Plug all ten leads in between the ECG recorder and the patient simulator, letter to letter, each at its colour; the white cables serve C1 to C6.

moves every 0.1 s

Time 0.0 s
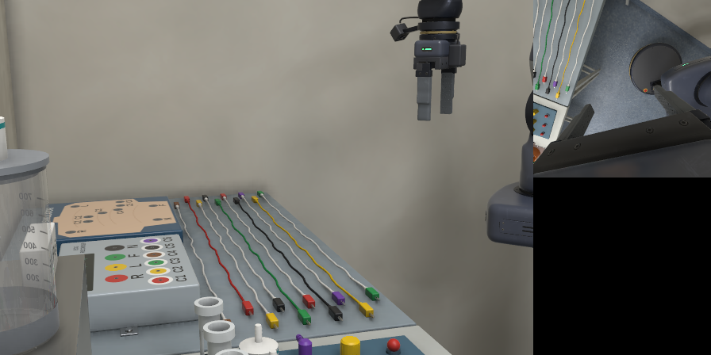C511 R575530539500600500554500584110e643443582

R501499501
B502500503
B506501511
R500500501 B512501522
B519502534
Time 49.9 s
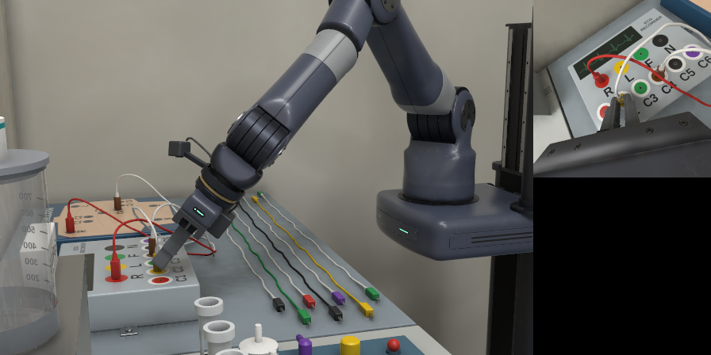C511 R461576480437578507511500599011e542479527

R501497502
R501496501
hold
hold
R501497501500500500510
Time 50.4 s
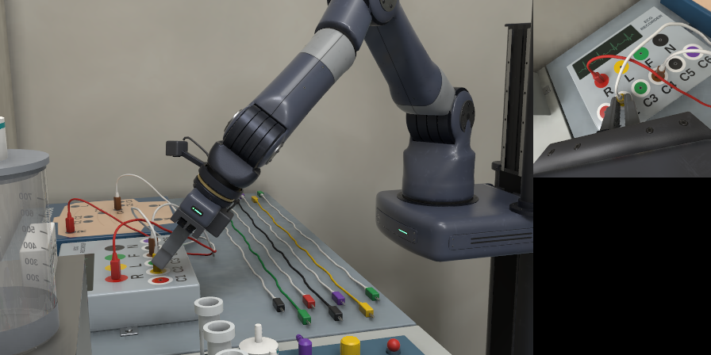C511 R460576480439579507511500599011e542479527

R501499501500500500507
hold
R502498501
R509488501
R517476500
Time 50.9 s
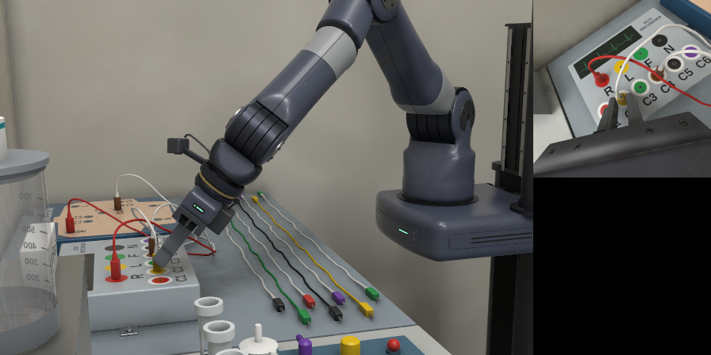C511 R462573480439579507511500599018e543477528

R526466502502497498500
R529462508506493494503
R526464525510489490500
R521472543513486486500
R511484556515484485500
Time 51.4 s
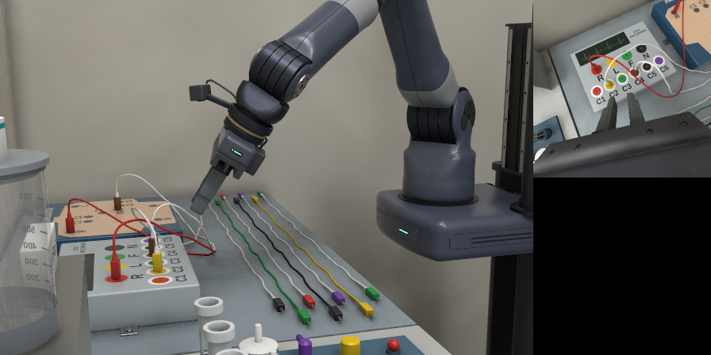C511 R475556490449585510495486599021e553462539

R502493563516483485500
R497500565515483485500
R495503564515484485500
R494504564516484485500
R493505564516483485500
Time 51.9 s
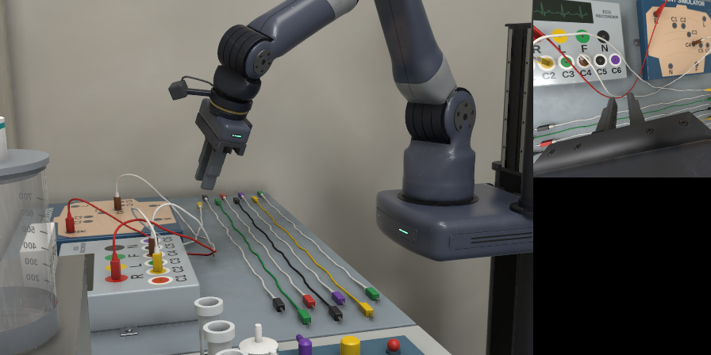C511 R474555524469592523458465584021e551456553

R494505564515483485500
R494504564515484485500
R494504564516484485500
R494505563516483485500
R494505564516483485500
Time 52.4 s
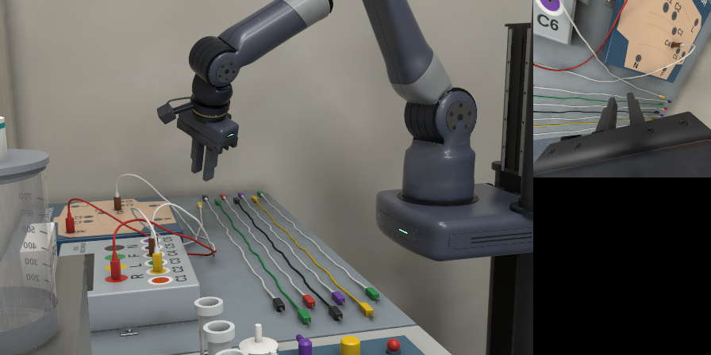C511 R470558559485590542425462554021e543458562

R493505564515483486500
R493508563515483486500
R494511562516483486500
R494516562516483485500
R493520560516483485500
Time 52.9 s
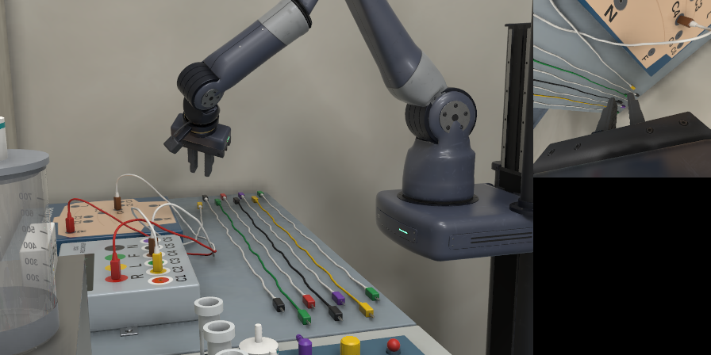C511 R466564593492578563404477517021e534463570

R493524556515484487500
R494527550514485488500
R495528542512487489500
R495527533509490492500
R496524525505494496500
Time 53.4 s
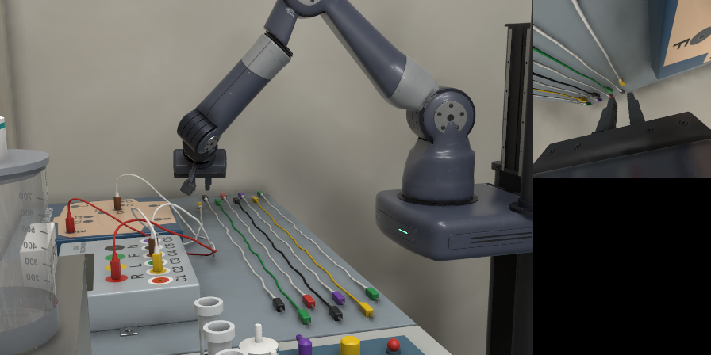C511 R463578619491563577401499489021e521474577

R498518518502497499500
R500510510
hold
hold
hold
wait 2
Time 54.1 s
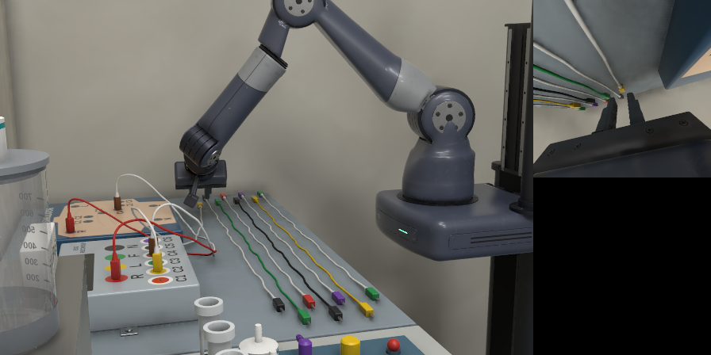C511 R462583624489562578401500486021e518478579

R500500499
hold
hold
hold
R500504508
R499510515
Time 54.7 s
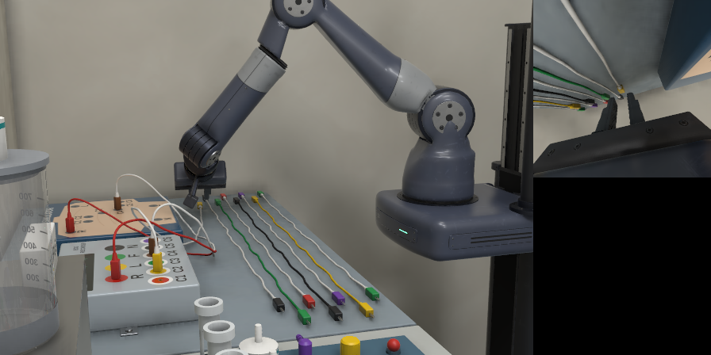C511 R462584624489562578401500486021e517479580

R498513517
R498513515501500500500
R500510511
R500506507
R500503503
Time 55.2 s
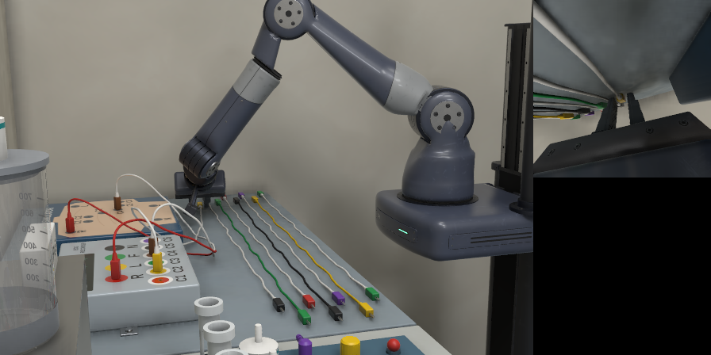C511 R461590631489561578401500486021e514484584

hold
hold
R501500501499500500479
hold
R501500501500500500500
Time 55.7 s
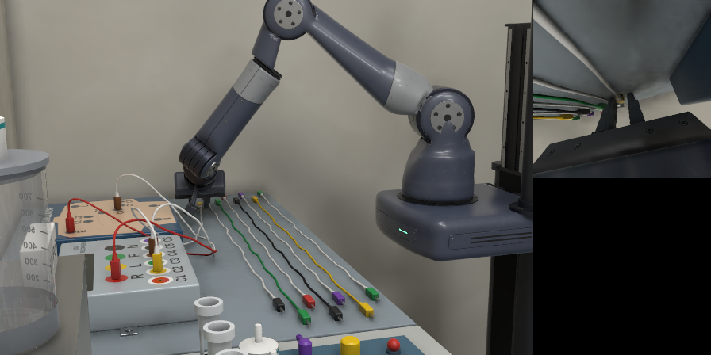C511 R461591631489562578401500486020e514483584

hold
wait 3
R501500500
hold
hold
R498490494
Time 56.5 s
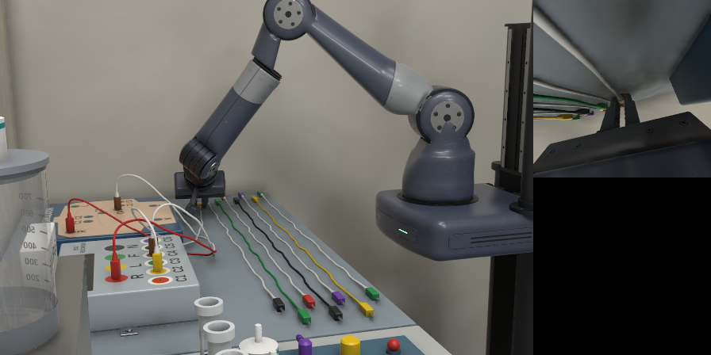C511 R461591632489561578401500486011e514484584

R494478487498501501500
R490467482492504503500
R488461479486508505500
R485458477481510508500
R482458475478511509500
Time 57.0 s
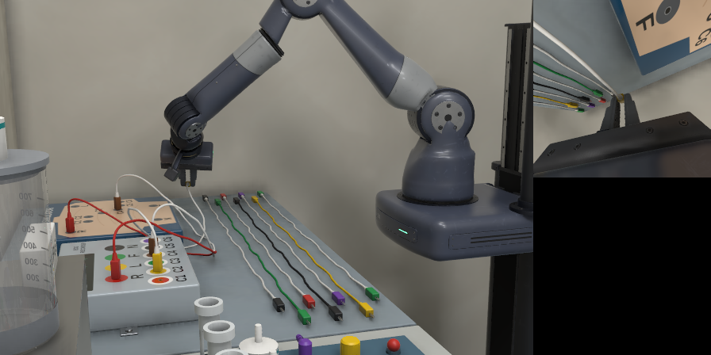C511 R455573621491574566400491498011e522472582

R480460474477512509500
R478463472477513509500
R475468471477513510500
R473472470477512510500
R471478469476512510500
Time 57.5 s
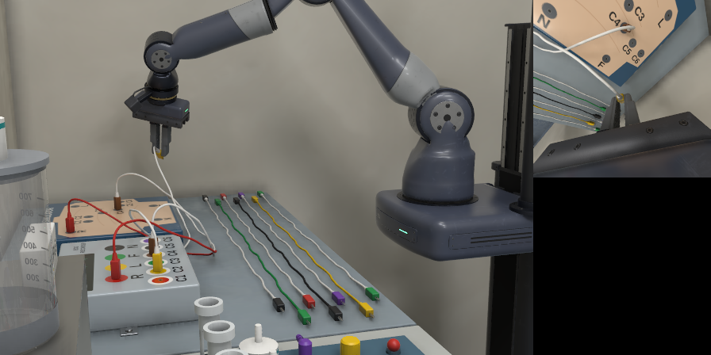C511 R442554606488594531406478528011e527467584

R470483469476512510500
R468488469477512509500
R468492469477512509500
R467495469476513510500
R468497470476513510500
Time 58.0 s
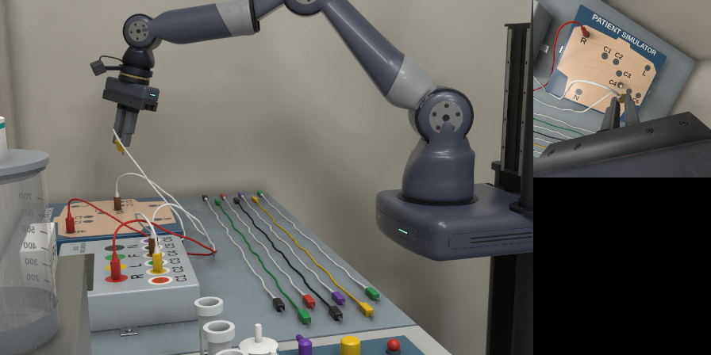C511 R424548588473596493420482557011e522473586

R470505472477512510500
R472514474477512510500
R479527482478512509500
R487539490481510508500
R496543497489506505500
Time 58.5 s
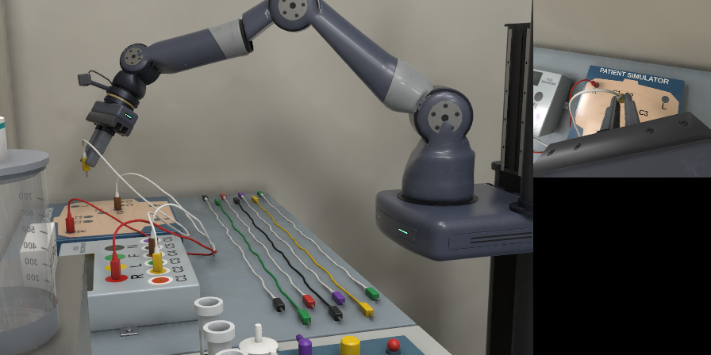C511 R410558576454581464436498577011e516480589

R501539501497503502500
R502531502
R502523501
R502512501
R501504500
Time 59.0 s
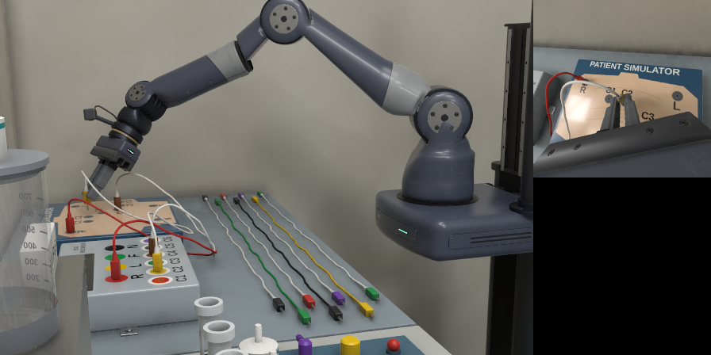C511 R410573577451579463438499579011e513486590

hold
hold
R502503500
R502507501
R501509501
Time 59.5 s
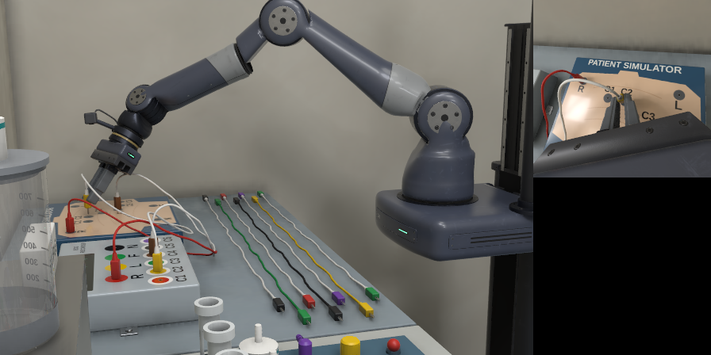C511 R410575577452579463438499579011e512486590

R501510500
R501512500
R501513500
R501513500
R501514500
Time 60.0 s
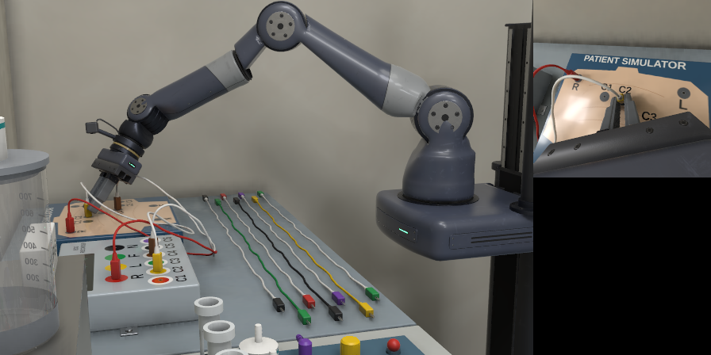C511 R410579577451578462438499579011e511489591

R501511500500500499500
R501510500
R501504500
R501498500
R501497500
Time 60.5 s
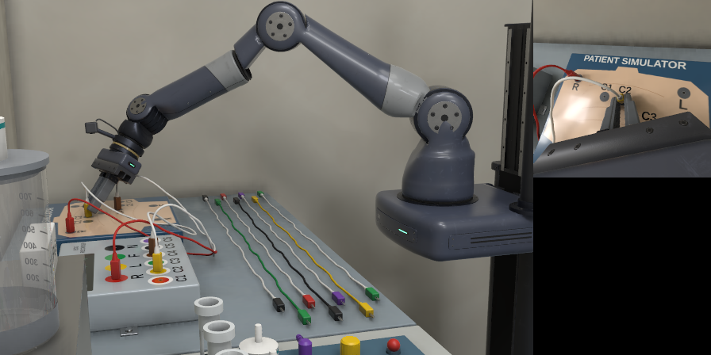C511 R410579577452579462438500579011e511489591

hold
hold
R501498500500500500510
R501499500500500500507
hold
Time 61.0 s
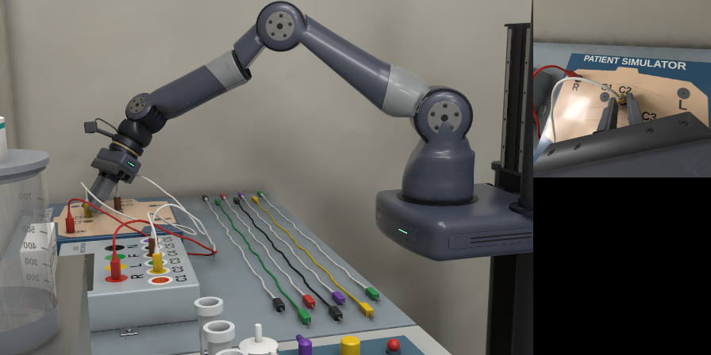C511 R410579577452579463438499579018e511489590

R503498501
R508488505
R514476511501499500500
R521468516507496498500
R525466519514492495503
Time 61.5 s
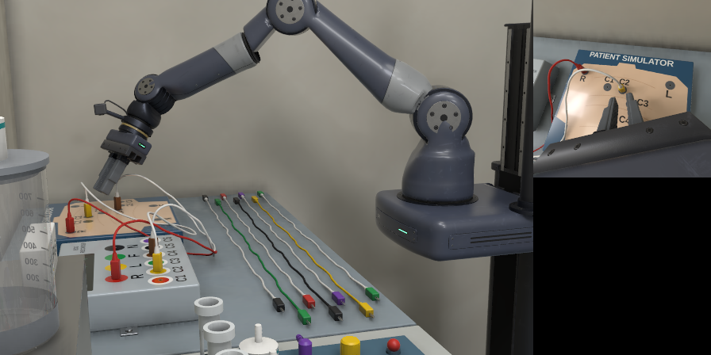C511 R417569582455583466435495576018e516481592

R529470523519489493500
R532477527522488492500
R534483530524487491500
R535488531524487491500
R536493533524486491500
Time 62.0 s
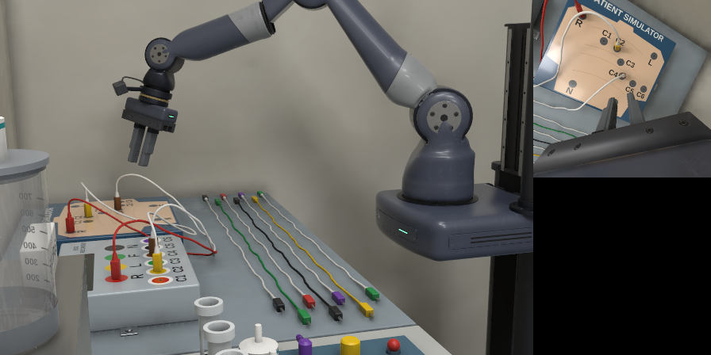C511 R435559597473596496417479552021e526469590

R536497534524486491500
R535500534524487492500
R535503534524487492500
R534506534524487491500
R533509535524486491500
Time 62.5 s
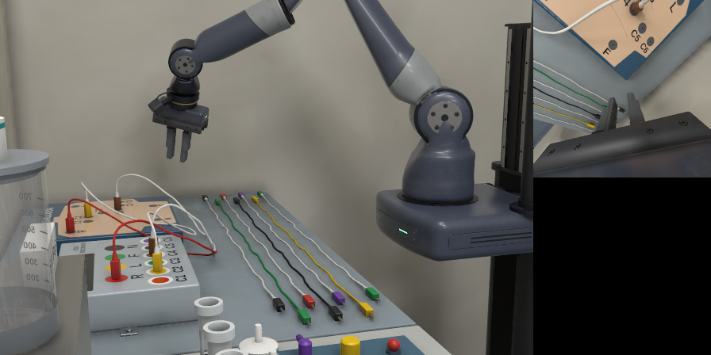C511 R453560616484593533405477519021e534462588

R530513536524486491500
R527517536524487491500
R522523535524487492500
R518528534525486492500
R511531531523487492500
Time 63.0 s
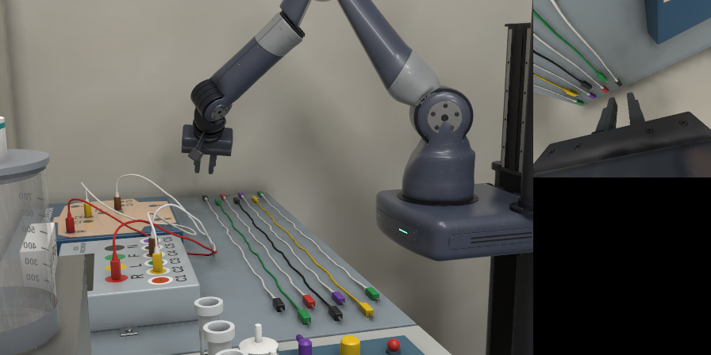C511 R465572635485573567401491487021e531464588

R504532527520489493500
R500528521513493496500
R499523514507496498500
R500512507
hold
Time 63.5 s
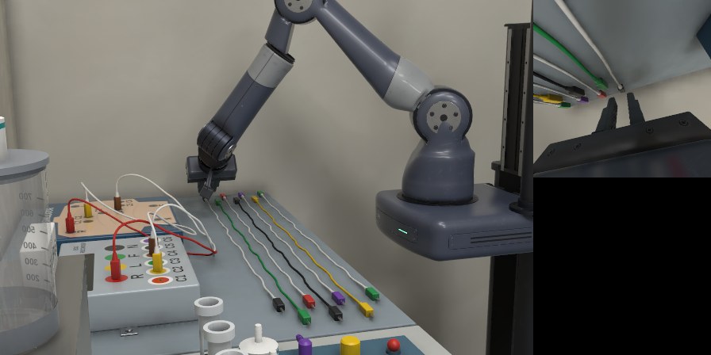C511 R465584643482562577403500477021e520476591

hold
R499505508
R497510515
R497513517
R498513515
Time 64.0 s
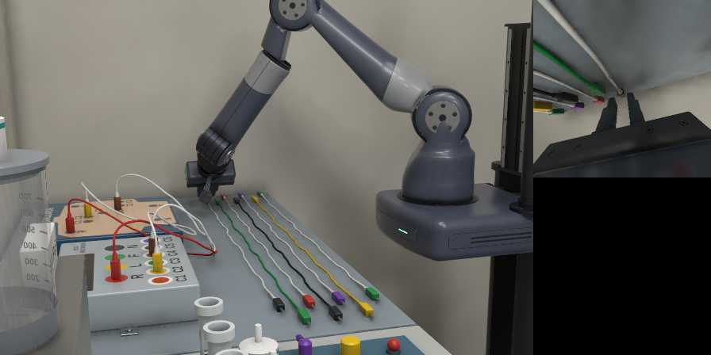C511 R464588649482562577403500477021e518479595

R498510511
R499506506
R500502502
hold
R501500500500500500479
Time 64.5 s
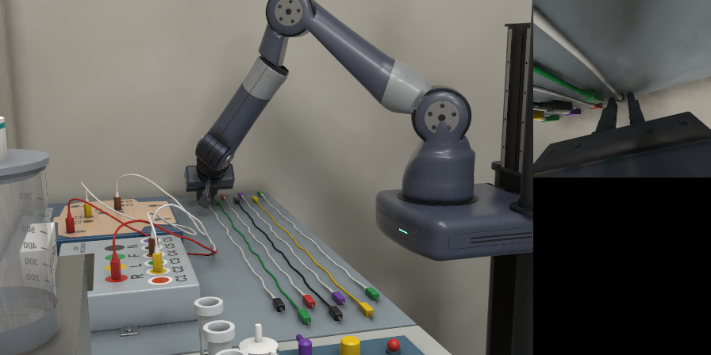C511 R463591651482562577403500477020e516482597

hold
hold
hold
hold
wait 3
R498490494
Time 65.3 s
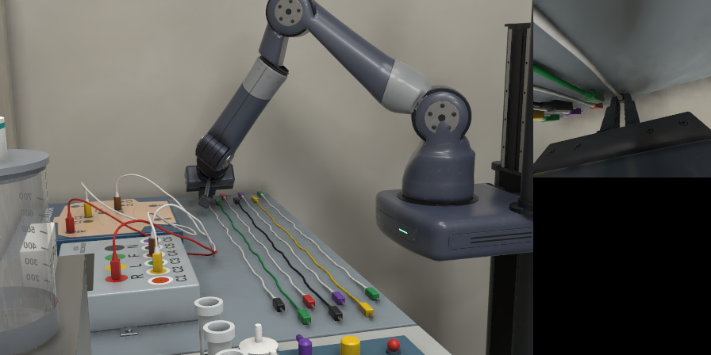C511 R463590651482562577403500477011e516482597

R495479488499500500500
R492469483493503502500
R491464480485507503500
R489460477479509504500
R487460477477510505500
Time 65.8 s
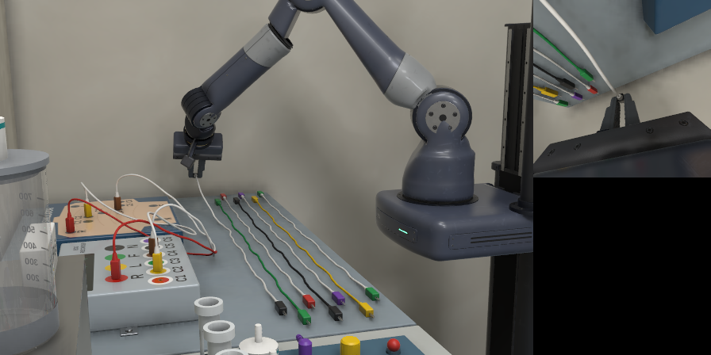C511 R458572640486577562401491488011e525470593

R485461475476511505500
R483463473475510505500
R480467472475510506500
R479471472475511505500
R477476471475511505500
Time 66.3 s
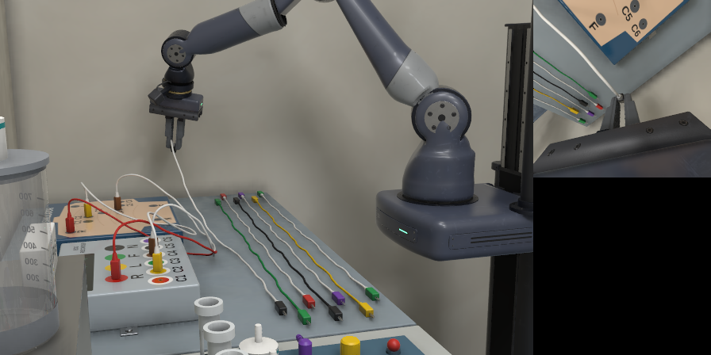C511 R447554625486596524403482515011e532464594

R475480470475510505500
R474486470475510505500
R472491470475511506500
R472496471475511505500
R472499472475511505500
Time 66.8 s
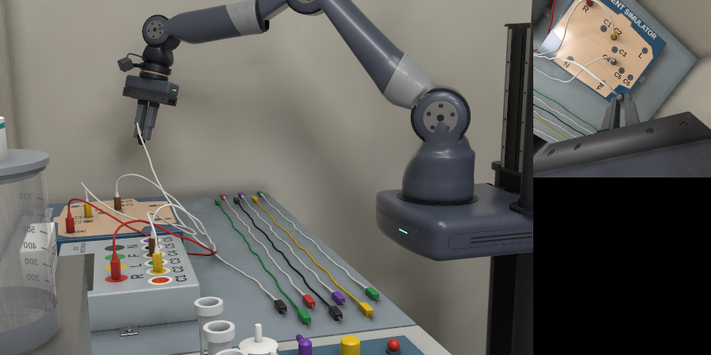C511 R431548609477596482410486541011e526471598

R474507474475511505500
R477517477476511505500
R484530485478511505500
R491539493481509504500
R498541499488506502500
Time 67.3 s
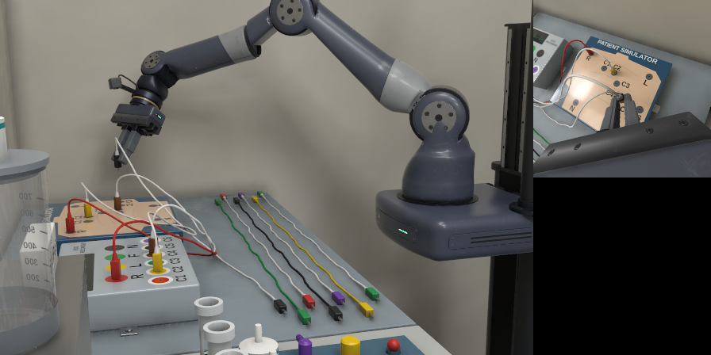C511 R422561600464580452419499559011e518481604

R501538501
R502529500
R502522500
R501511501
hold
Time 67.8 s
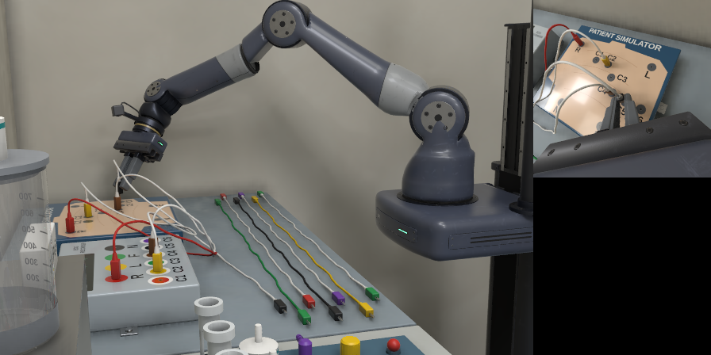C511 R422573600463579451420500560011e515487606

R502499500
hold
hold
R501503500
R501507500
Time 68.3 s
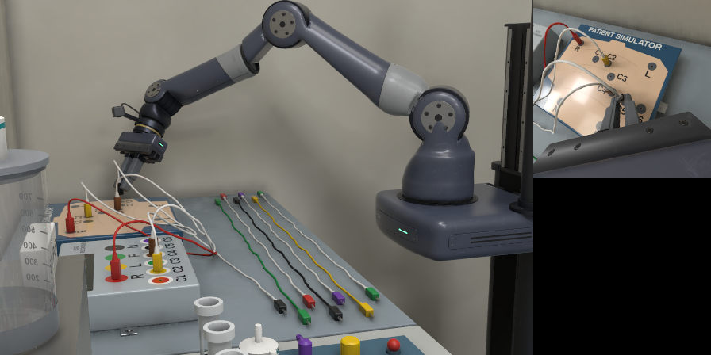C511 R422574600463579451420500560011e515488606

R501509500
R501509500
R501512500
R501514500
R501514500
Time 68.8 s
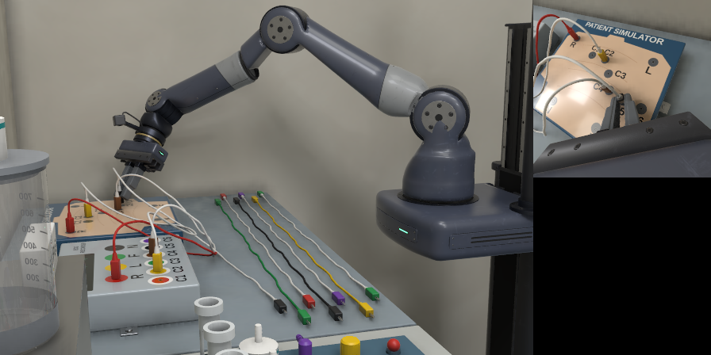C511 R422579600462578451420499560011e513490606

R501515500
R501515500
R501511500
R501504500
R501498500
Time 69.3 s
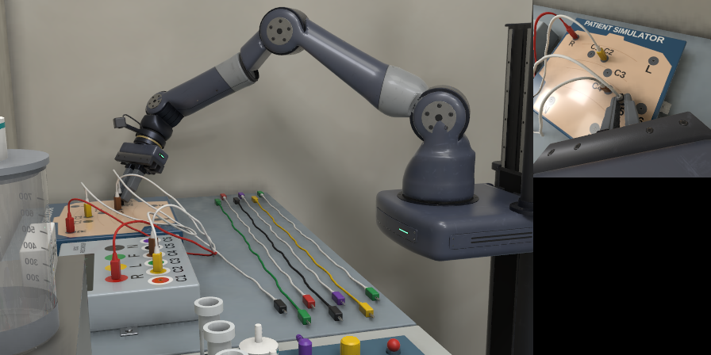C511 R422580600463579451420500560011e513491607

R502496500
hold
hold
R502498500500499500510
R502499500500499500507
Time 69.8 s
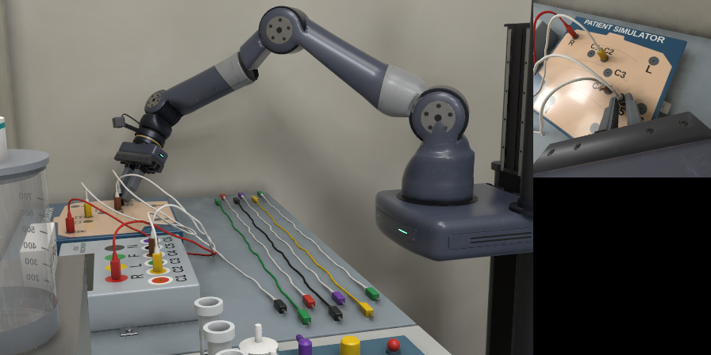C511 R422580600463579451420499560019e513490606

R501500500500500500500
R501498501
R506487506
R512475513500501499500
R518466517499504496500
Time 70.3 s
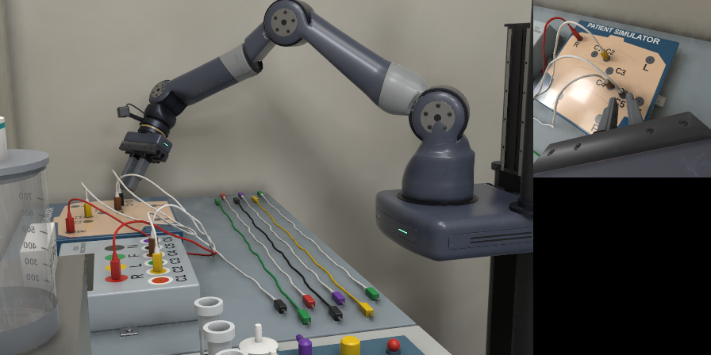C511 R425573604463580452421501561018e516487607

R523461515498507492503
R532463500497512487500
R538470482496516482500
R538481464496518480500
R535491455496518479500
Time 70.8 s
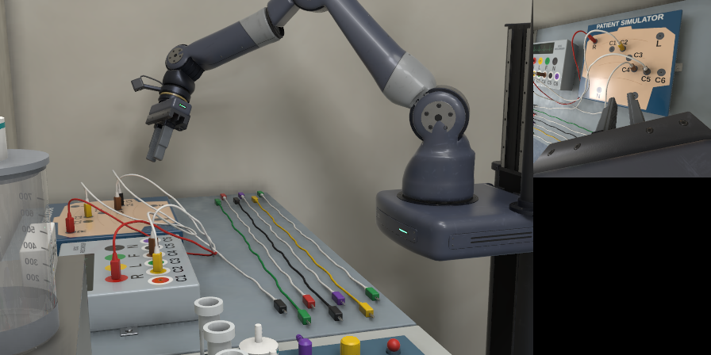C511 R443557596475586455444525579021e528469602

R533498451496518480500
R531501450496518480500
R530501449495518479500
R530502449495518480500
R531502449496519480500
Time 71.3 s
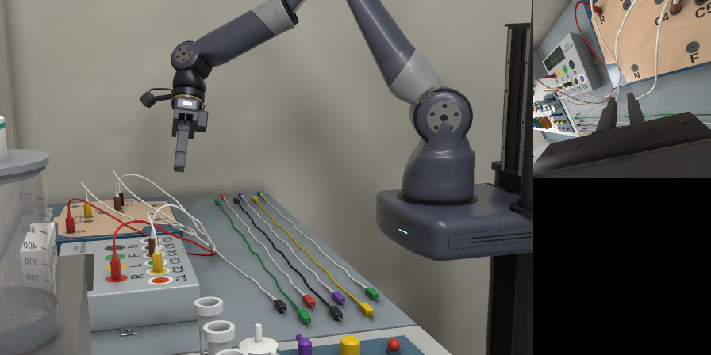C511 R459558568492588454488545588021e535461589

R530502450496519480500
R530502450495518479500
R530502450495518479500
R529501450495519480500
R529501450495519480500
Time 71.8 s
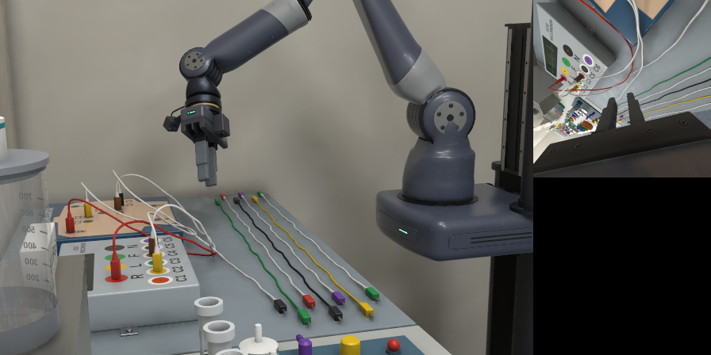C511 R476559540508584447537547580021e538459578

R529502451496518480500
R529504450496518480500
R528506450495518481500
R527509450495519481500
R526513451495519480500
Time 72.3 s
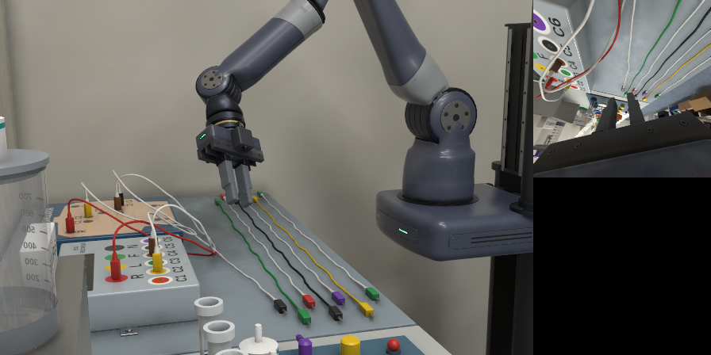C511 R491563512517575436577531556021e539459568

R524517452495518480500
R521523453495518480500
R519526455496518481500
R514527462496515485500
R510527470497512489500
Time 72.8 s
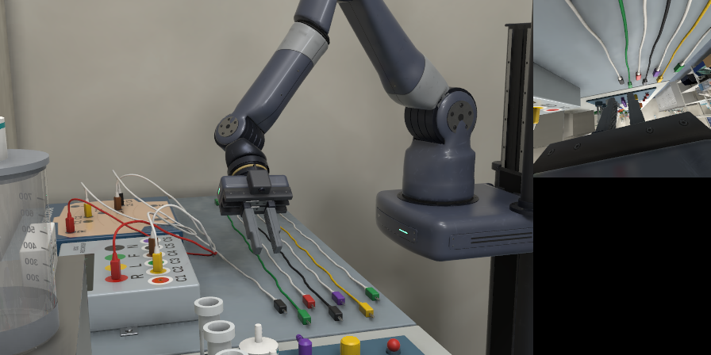C511 R501577489519564425596504528021e533468554

R506525478498507493500
R504519484499503497500
R502511491
hold
hold
hold
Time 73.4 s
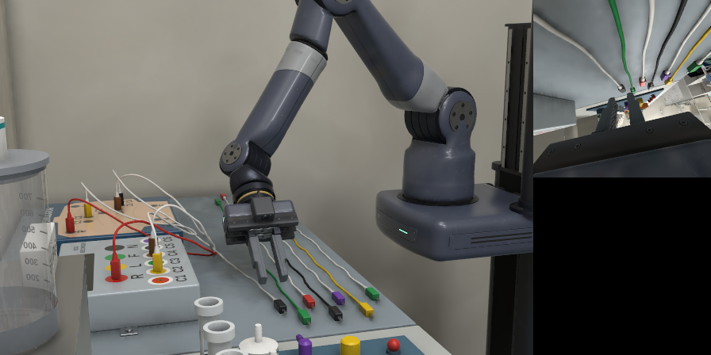C511 R503584482518562424597500523021e529474548

hold
hold
R500499502
hold
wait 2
R503504494
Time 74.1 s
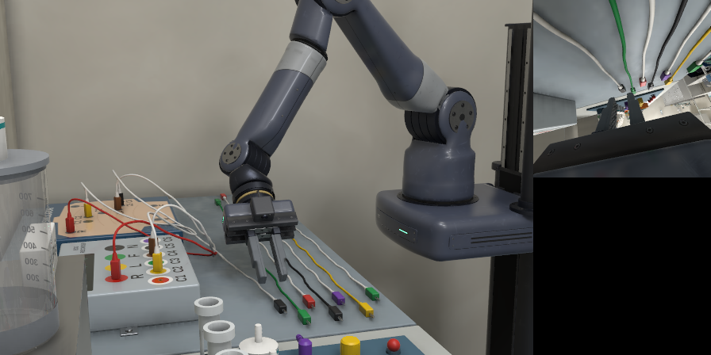C511 R502584482518562424597500523021e529474548

R504509486500501500500
R504512484
R504513486
R503510490
R502506495
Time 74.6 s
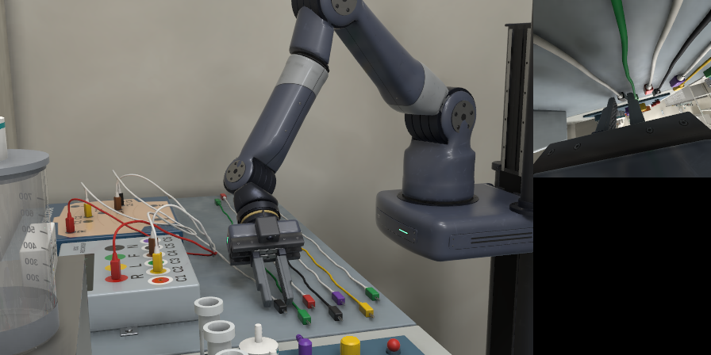C511 R504590475518562424597500522021e528479542

R501502498
R501500500
hold
R501499501499501500479
hold
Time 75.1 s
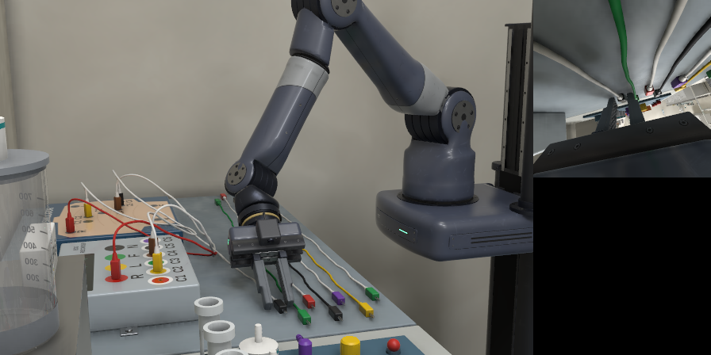C511 R504591474517562423598500521016e528480541

R501499501500500501500
hold
hold
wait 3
R496489506
R490477511501499501500
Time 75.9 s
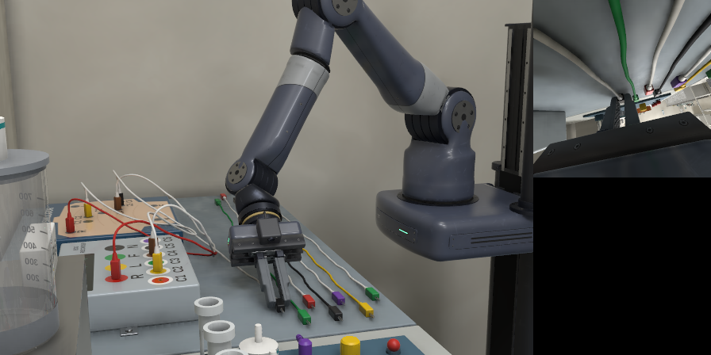C511 R504589475516562423598501522011e529479542

R486466515506495506500
R484461516512491511500
R483458516515488515500
R482458516517487517500
R480459517518487518500
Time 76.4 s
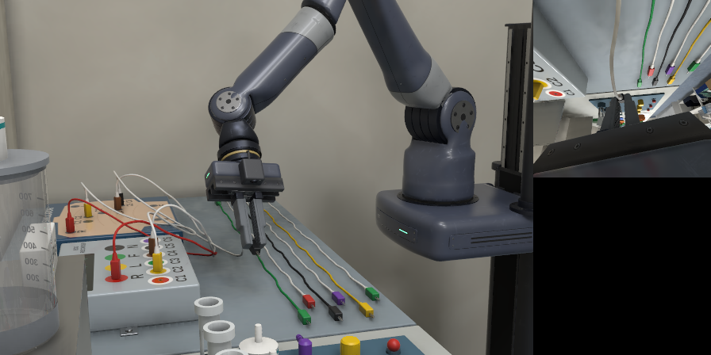C511 R494569483513580441591515539011e540464550

R478461517518486518500
R475464518518486518500
R474468519517487518500
R471472520518486518500
R469477520518486518500
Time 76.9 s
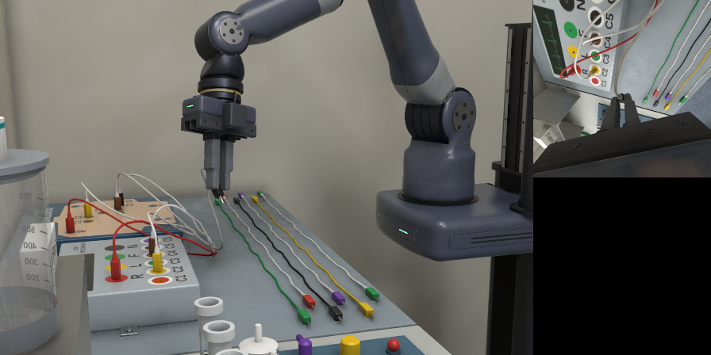C511 R480550493494596472570524567011e548458553

R467484520517487518500
R466488520517487517500
R465493520518487517500
R466497520518486518500
R467504520517486519500
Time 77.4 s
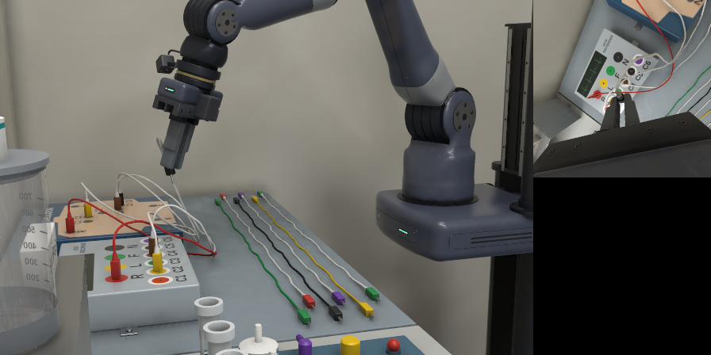C511 R461544503465594499542517589011e546460550

R471513519517487518500
R481527515517488517500
R492538510515489515500
R501541505509493509500
R505538503503497503500
